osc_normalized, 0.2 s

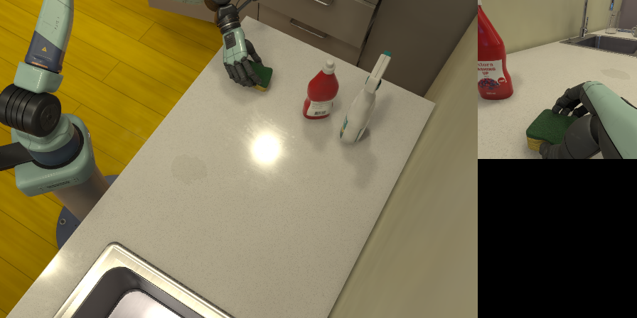R 634 -37 36, 46 -44 -77, -46 -86 22, 47, tips 17 15 124, 21 76 125, 4 78 125, -13 73 122, -28 74 109. Camera 357 -775 1100, 13 42 -90, 96 -29 0

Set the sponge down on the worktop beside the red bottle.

[-0.003, 0.004, -0.008, 0.000, 0.000, 0.000, 0.33, 0.000, 0.000, 0.000, 0.000, 0.000, 0.000, 0.000, 0.000, 0.000, 0.000, 0.000, 0.000, 0.000, 0.000, 0.000]
